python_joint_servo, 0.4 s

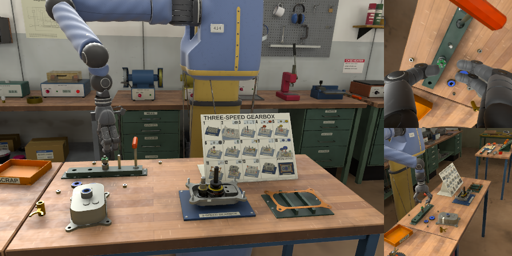R joints 92 73 -117 111 -65 -8 97, 590 -534 117, 2 2 -100, 88 48 2, 33, tips 0 -28 159, 15 27 161, -15 27 161. Torso joints 922. Base. Camera 1659 -273 552, -95 6 -31, 6 100 2
arm.servo_j([1.600, 1.272, -2.042, 1.933, -1.128, -0.147, 1.697])
arm.gripper.move(0.033)
arm.move_thumb(0.000, -0.028, 0.159)
arm.move_index(0.015, 0.027, 0.161)
arm.move_middle(-0.015, 0.027, 0.161)
torso.move(0.922)
base.move(0.000, 0.000, 0.000)

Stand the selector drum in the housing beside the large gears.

arm.servo_j([1.566, 1.291, -2.054, 1.921, -1.089, -0.168, 1.662])
arm.move_thumb(0.000, -0.029, 0.159)
arm.move_index(0.015, 0.027, 0.160)
arm.move_middle(-0.015, 0.026, 0.160)
